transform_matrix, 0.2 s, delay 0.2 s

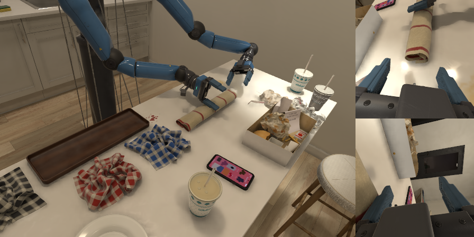R 648 120 1021, 99 -1 -11, 11 0 99, 93. L 595 375 982, 24 -82 -52, -91 0 -42, 94. Base. Camera 1044 -642 1560, -49 61 -63, 73 68 9
right matrix: 0.006 0.106 0.994 0.648 1.000 0.000 -0.006 0.120 0.000 0.994 -0.106 1.021; gripper: 0.093
left matrix: -0.347 -0.907 0.240 0.595 -0.573 0.002 -0.820 0.375 0.743 -0.422 -0.520 0.982; gripper: 0.094
base: 0.000 0.000 0.000

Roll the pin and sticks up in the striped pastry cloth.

right matrix: 0.007 0.108 0.994 0.656 1.000 0.001 -0.007 0.120 -0.002 0.994 -0.108 1.018; gripper: 0.094
left matrix: -0.346 -0.907 0.240 0.596 -0.573 0.002 -0.820 0.375 0.743 -0.421 -0.520 0.982
